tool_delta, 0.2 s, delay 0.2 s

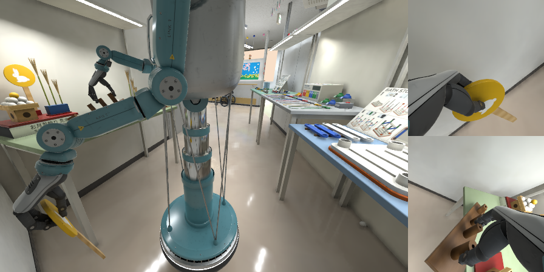R -548 91 844, 23 95 23, -86 31 -41, 78, tips 15 3 125, 22 97 127, 5 96 126. L -394 337 287, 9 98 17, 56 -19 81, 3, tips 16 -37 125, 22 -55 126, 4 -56 125. Base. Camera 1036, -1 37 93, 100 1 0

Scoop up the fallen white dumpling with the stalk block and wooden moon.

R481528495500512531485t500517500i498496501m501490499 L500500500500500500497t503478492i498515494m500508496 B500500500
